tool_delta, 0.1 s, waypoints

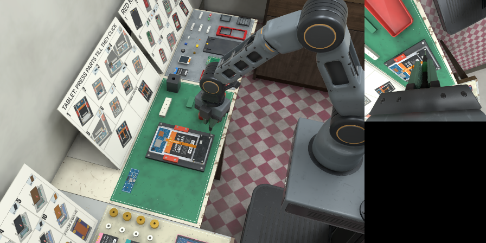R 79 999 763, 0 100 0, 81 0 -59, 13. Base. Camera 1121, -1 80 60, 100 1 0

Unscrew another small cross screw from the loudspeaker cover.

R500500501501500527494 B500500500
